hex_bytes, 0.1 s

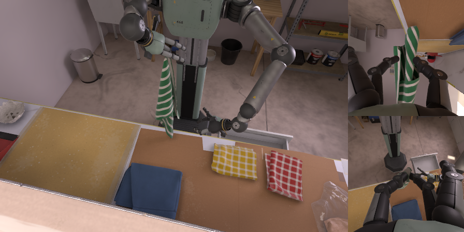R -36 533 727, 37 76 53, 91 -18 -38, 0, tips 0 -5 144, 23 78 145, 0 7 149, -23 87 141. L 133 954 668, -76 55 36, -43 0 -90, 30, tips 0 25 145, 23 -103 129, 0 -23 147, -23 -102 129. Base. Camera 1979, 0 79 61, 100 -1 0

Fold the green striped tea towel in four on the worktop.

81F7FA81683F8107B3FF48008008008008008008008008008008008007ED7F582683D808825C36800800800800800800800800800800800800800800800
